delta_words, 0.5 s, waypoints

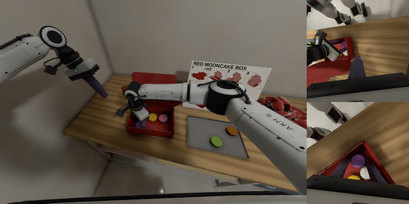R -77 530 302, 0 100 0, -62 0 79, 64. L -242 353 366, 34 94 -4, -93 34 12, 0. Base. Head -2 48. Camera 1354, 0 74 67, 100 0 0

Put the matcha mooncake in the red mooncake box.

R right 16 up 70 away 6 tipaway 0 L right 0 open 1 B500500500
